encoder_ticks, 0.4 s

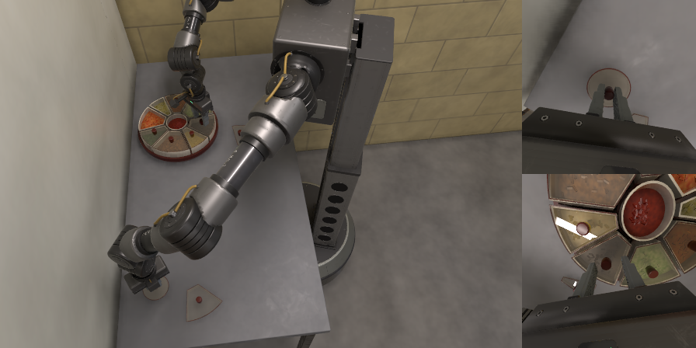R joints 78 -1 -112 90 -68 -12 125, 427 -7 85, 0 0 -100, 84 -54 0, 44. L joints 71 68 -114 76 -47 3 -124, 402 613 41, 1 0 -100, -70 -72 0, 16. Torso joints 914. Base. Camera 7 934 1257, 11 -53 -84, -98 -19 0
2935,2033,774,3077,1269,1909,3467,44,2852,2824,751,2908,1513,2078,637,16,914,0,0,2048

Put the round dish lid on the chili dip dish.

3001,2120,787,3104,1265,1967,3403,44,2967,2879,793,3060,1360,2022,703,0,914,0,0,2048
